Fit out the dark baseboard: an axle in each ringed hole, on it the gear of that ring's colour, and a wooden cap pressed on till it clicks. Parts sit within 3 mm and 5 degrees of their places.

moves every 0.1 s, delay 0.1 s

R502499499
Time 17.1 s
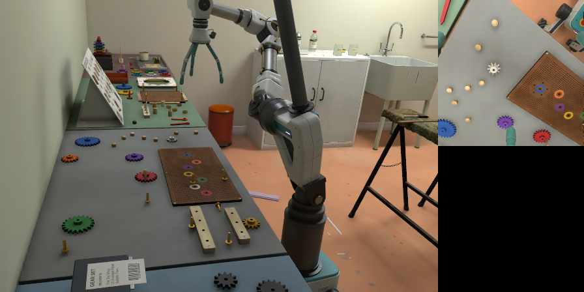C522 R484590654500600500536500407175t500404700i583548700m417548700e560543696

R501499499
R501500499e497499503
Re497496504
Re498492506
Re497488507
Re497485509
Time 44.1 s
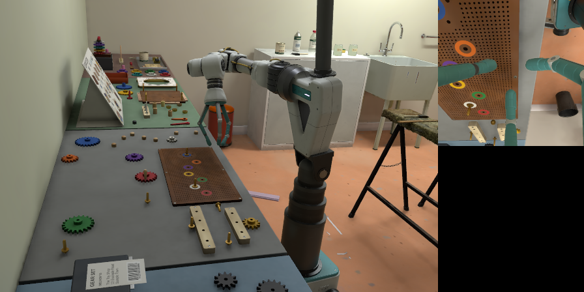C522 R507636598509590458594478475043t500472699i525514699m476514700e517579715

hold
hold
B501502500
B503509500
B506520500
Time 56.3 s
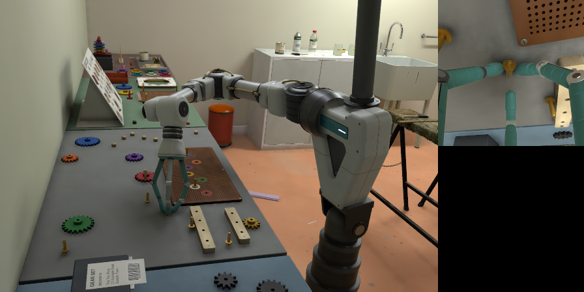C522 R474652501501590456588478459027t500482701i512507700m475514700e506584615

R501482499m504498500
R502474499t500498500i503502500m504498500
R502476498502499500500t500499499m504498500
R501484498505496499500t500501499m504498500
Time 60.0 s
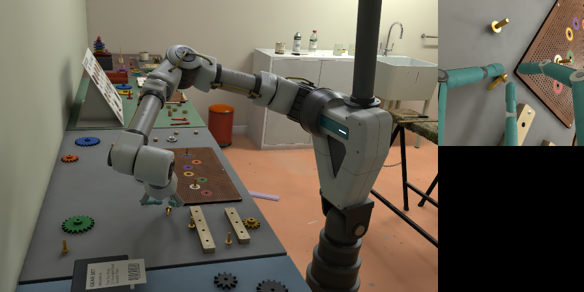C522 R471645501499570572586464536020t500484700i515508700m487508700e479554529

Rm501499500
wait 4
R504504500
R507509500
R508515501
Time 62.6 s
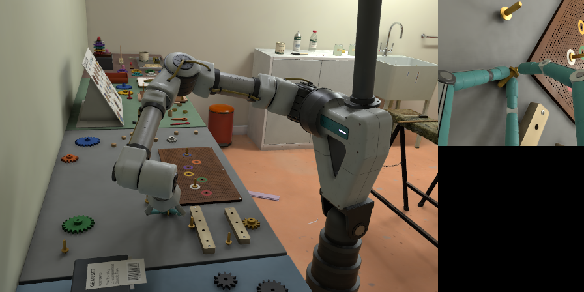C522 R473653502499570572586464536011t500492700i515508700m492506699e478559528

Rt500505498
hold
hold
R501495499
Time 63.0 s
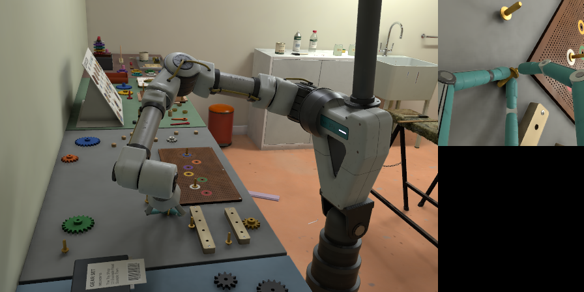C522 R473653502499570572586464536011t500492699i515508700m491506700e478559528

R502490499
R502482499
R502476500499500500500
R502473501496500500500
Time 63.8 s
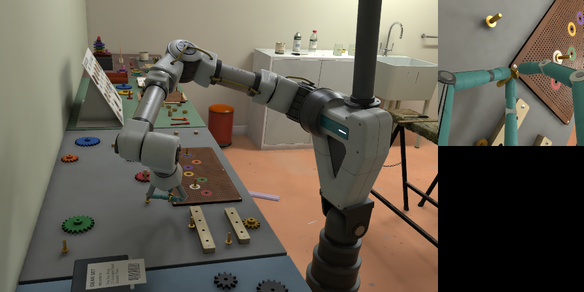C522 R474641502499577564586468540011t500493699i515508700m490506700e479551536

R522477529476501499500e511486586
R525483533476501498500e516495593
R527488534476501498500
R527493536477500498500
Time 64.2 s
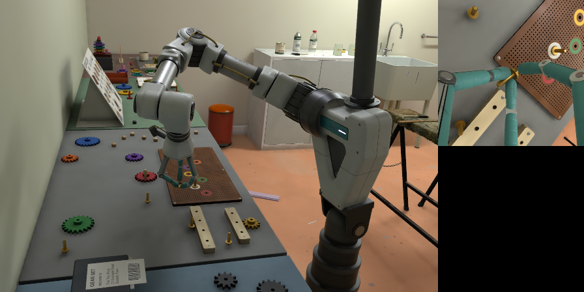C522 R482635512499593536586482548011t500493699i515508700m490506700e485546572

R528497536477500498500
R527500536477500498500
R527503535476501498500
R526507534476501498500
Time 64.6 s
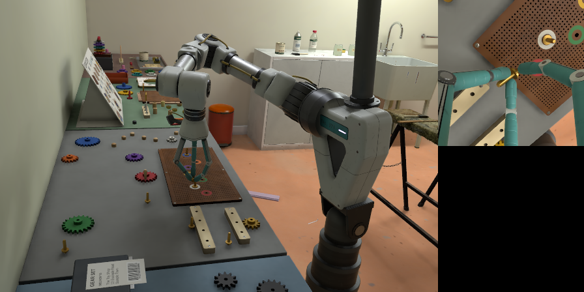C522 R490635521500599513586493551011t500493699i515508700m490506700e494552595

R524511531476501499500
R520516526477500499500
R516520521477500499500
R511521515477500498500
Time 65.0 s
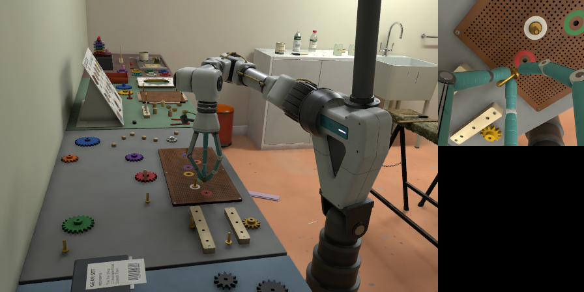C522 R499640530501598481586509550011t500493699i515508700m490506700e524575627

R507520510477500498500
R503516506480500499500e565542523
R501512503484501500500e550531514
R501507501e531521507
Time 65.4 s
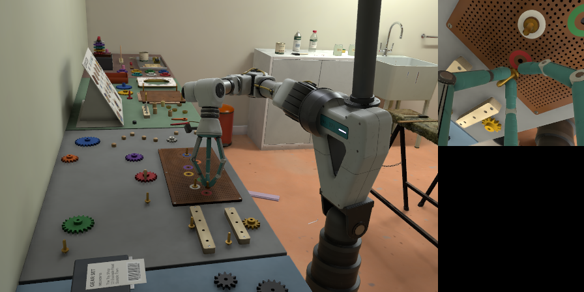C522 R500645531501591458586520546011t500493699i515508700m490506700e546589636

R501503500496500500500e516510504
hold
hold
R501499499
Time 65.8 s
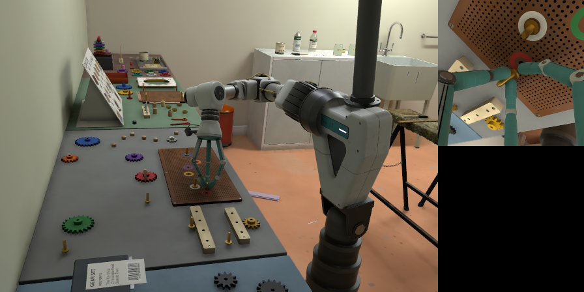C522 R500646531501589454586522546011t500493699i515508700m490506700e549591637

hold
R501501499500501501500
R501503499500501504500
R501505499500501505500
R502506499
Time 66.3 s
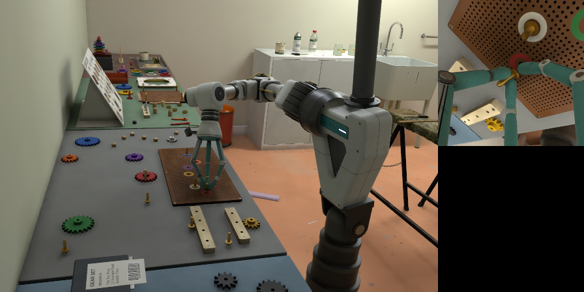C522 R500647531500589455586523545011t500493699i515508700m490506700e550591637

R501506500
R501505500
R501503500502500500500
R501502501504500500500
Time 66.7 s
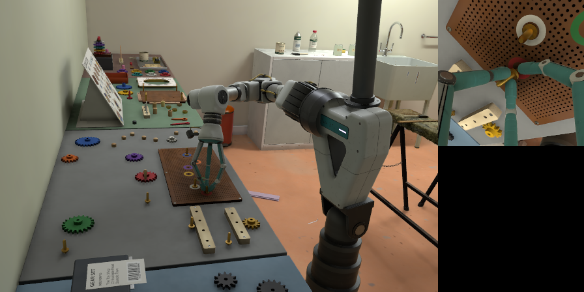C522 R500649531497589455586526545011t500493699i515508700m490505700e552592637

R501500500508500500500
R501499500512500500500
R501497498516500500500
R501497497518500499500
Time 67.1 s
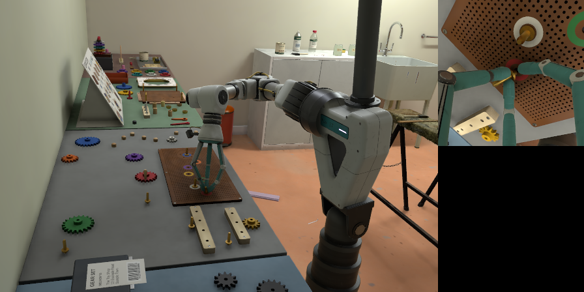C522 R500650532497593463586521547011t500493699i515508700m489504700e543587635

R501497497515500499500
R501497498510500500500
hold
hold
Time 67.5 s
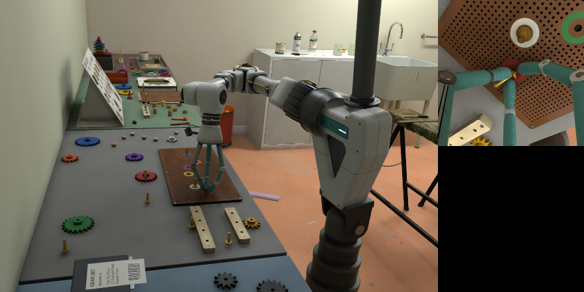C522 R500650532498598478586512550011t500493699i515508700m489504700e531580631

hold
hold
Rt500498499m498501499
hold
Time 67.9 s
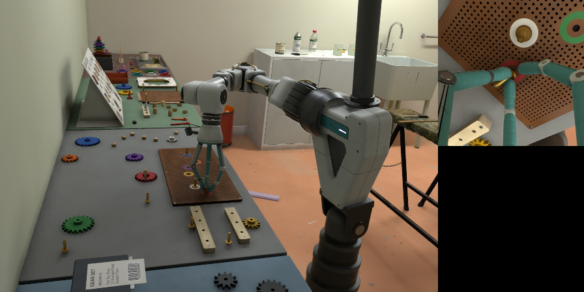C522 R500650532498598479586512550011t500494699i515508700m489504700e531580631

hold
Rt500497500m497502501
Rt500496501m497503501
Rt500495501
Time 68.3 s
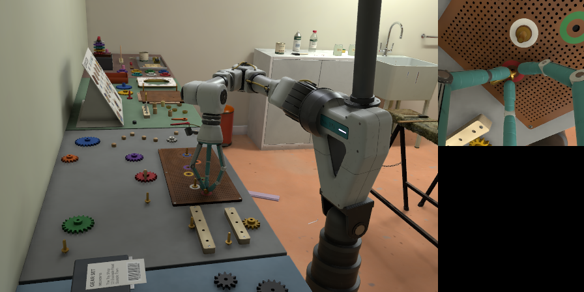C522 R500650532498598479586512550014t500491698i515508700m487505699e531580631

Rt500495501
Rt500496501
Rt500497501
hold
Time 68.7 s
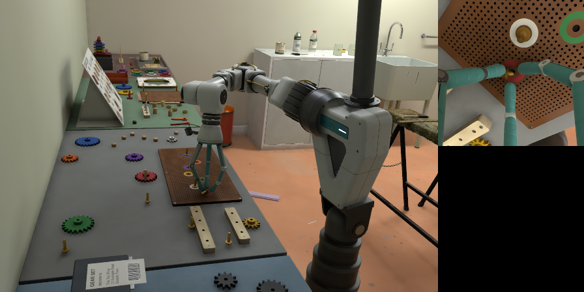C522 R500650532498598479586512550021t500484699i515508700m485508700e531580631

Rt500499500m500501500
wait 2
R501498499504502499500t500499500
R501496498508504498500
R501494496514507496500
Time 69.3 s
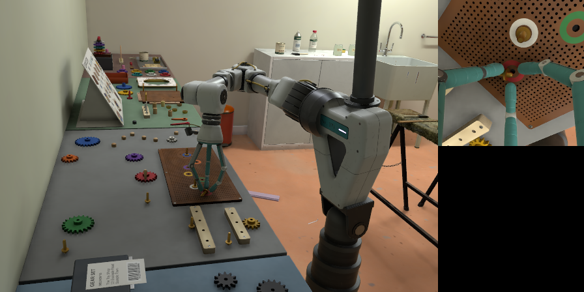C522 R500649533499598481586511549022t500482700i515508700m485508700e528578630

R500493495517509496500
R500491494520510495500
R499490494521510495500
R499489493521510495500e454467451
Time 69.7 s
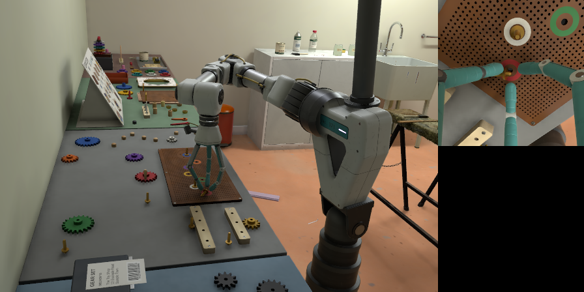C522 R500648533503600500591497541023t500482700i515508700m485508700e510568617

R498489493521510495500e459470449
R498489493521511495500e464472449
R497491492521511495500e467478448
R495493491521511495500e470484448
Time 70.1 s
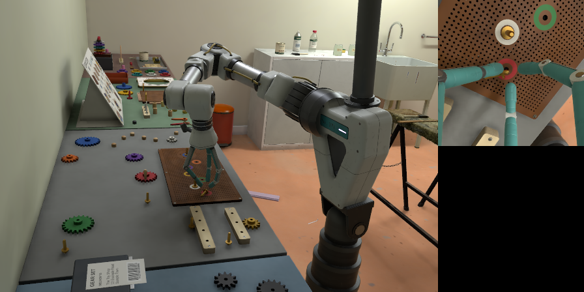C522 R499644532512597523595482527023t500482700i515508700m485508700e496557600

R495496490521510495500e472489447
R495499490521510495500e474496447
R494500490521510495500
R495501492521510495500
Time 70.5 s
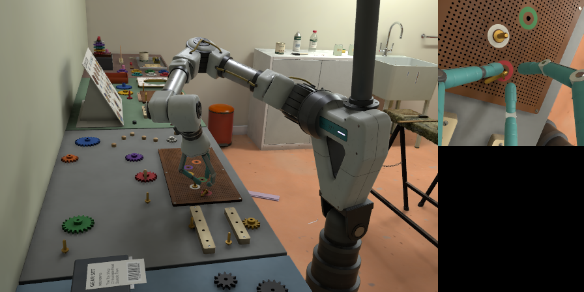C522 R498642530523587544595471509023t500482700i515508700m485508700e486554581

R496503493520510496500
R496503494518508496500
R498502495514507497500
R500501498509504498500
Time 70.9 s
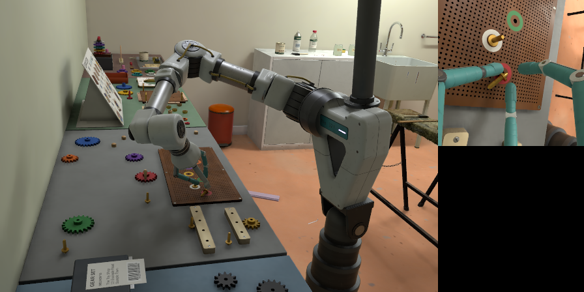C522 R496643529533573559593465491023t500482700i515508700m485508700e480556567

hold
R501500500
hold
hold
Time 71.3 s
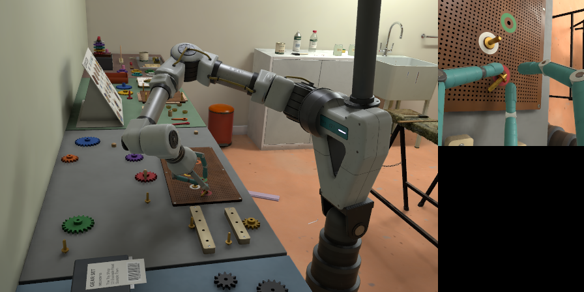C522 R496643529536569562592464487023t500482700i515508700m485508700e480557565

Rt500502501m504498500
hold
Rt500503500
Rt500504499
Rt500503499
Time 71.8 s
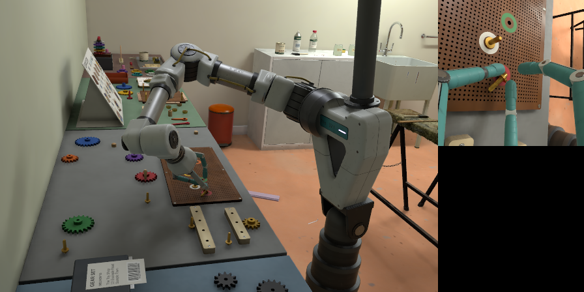C522 R496643529536570562592464487017t500485700i515508700m488506700e480557565

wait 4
R504503498500499500500
R507508496500498500500
R508514496500497500500
R507516496500497501500
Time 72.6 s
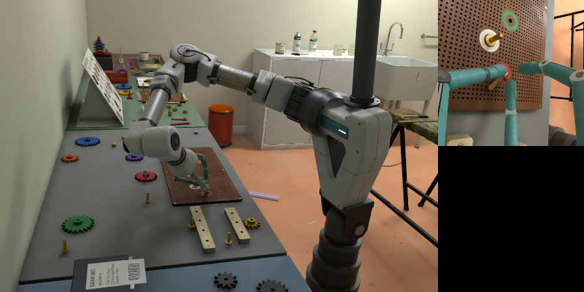C522 R498645528535569563593464489016t500487699i515508700m488506700e479558564

R504516498500497501500
R503514499500497500500
R502509499
hold
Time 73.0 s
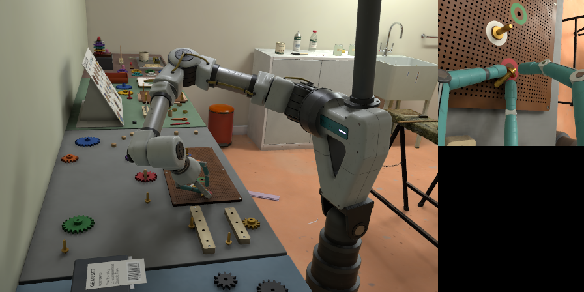C522 R498650528533569564593464492016t500487699i515508700m488506700e478561561

hold
hold
Rt500502501m505497498
hold
Rt500502501
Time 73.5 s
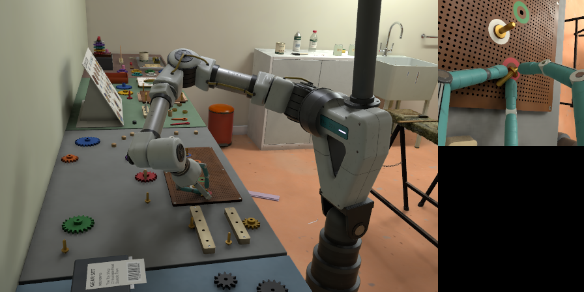C522 R498651528533570564593464492012t500489700i515508700m492505699e478561561

Rt500503500m503497499
Rt500504499m502497500
Rt500505498
Rt500506498m502496500
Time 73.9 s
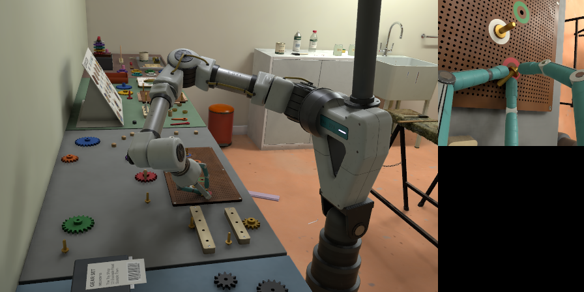C522 R498651528533570564593464492011t500491700i515508700m492505699e478561561

Rm503495498
hold
Rt500505498m503494498
hold
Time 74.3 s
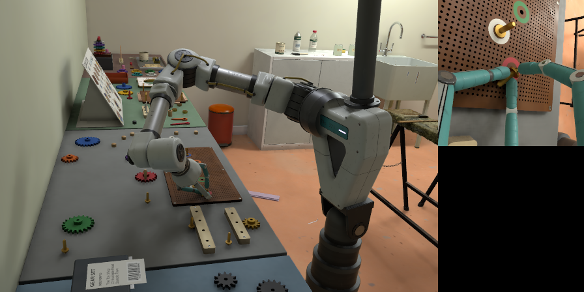C522 R498651528533570564593464492011t500492699i515508700m492506699e478561561

hold
R501495500
R501490500
R501482500
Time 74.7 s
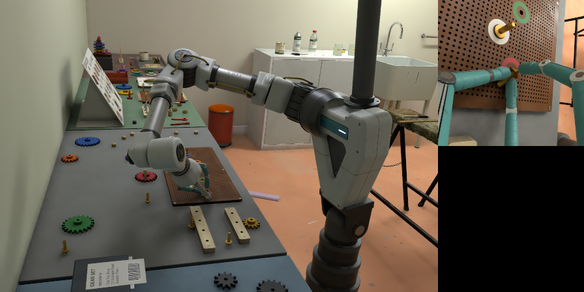C522 R498650528533570564593464492011t500493699i515508700m491506700e478561561

R501477499499500501500
R502479500496499502500e506484513
R503485502492499503500e507488520
R504490505487498505500e511490536
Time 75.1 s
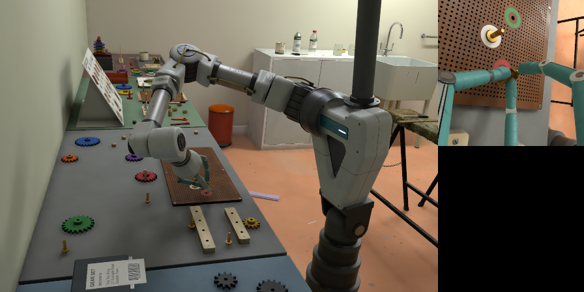C522 R498644528531572562593465493011t500493699i515508700m490506700e479558564

R504494507482497507500e515493548
R504494508479497508500
R506496509478497508500
R506497509478497508500
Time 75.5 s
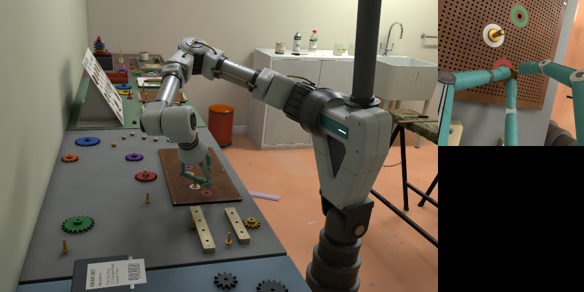C522 R499643530522587545596474504011t500493699i515508700m490506700e486554582

R505498509478497508500
R505499508477497509500
R505500507477497509500
R504501506477497508500
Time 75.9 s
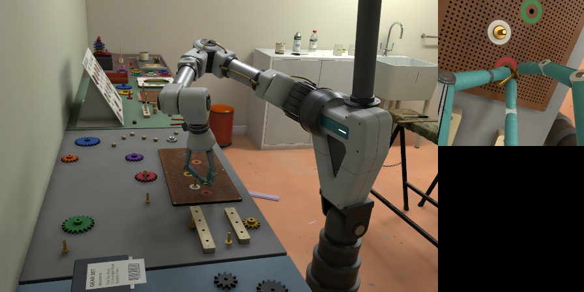C522 R499644531512596524598485512011t500493699i515508700m490506700e495556598

R504502506478497508500
R504503505478497508500
R504503505478497509500
R504502504478497509500
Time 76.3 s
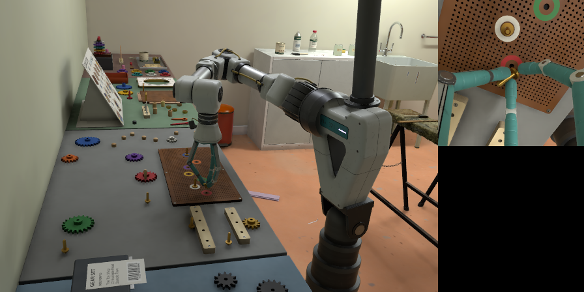C522 R500645531500600495598501518011t500493699i515508700m490506700e516570622

R503502504478497509500
R503502504478497508500
R503503504478497508500e583554531
R502503503481497507500e575549522
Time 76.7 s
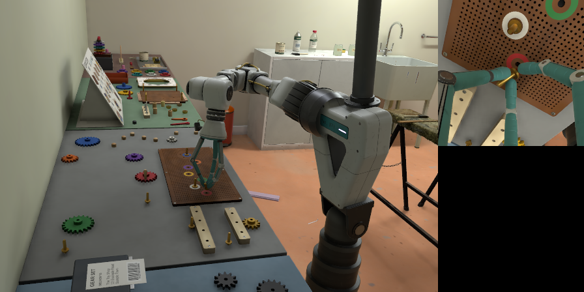C522 R500646531491596473597514519011t500493699i515508700m490506700e534581632

R502502502485498506500
R501500500491499504500
hold
hold
